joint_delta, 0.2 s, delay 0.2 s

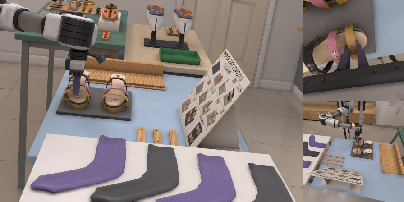R joints 40 93 -103 138 -98 78 99, 519 152 76, 1 1 -100, 0 -100 -1, 17. Torso joints 599. Base. Camera 662 -1574 687, 7 94 -34, 99 -4 12

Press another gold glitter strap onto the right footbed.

R503502506501508500497491
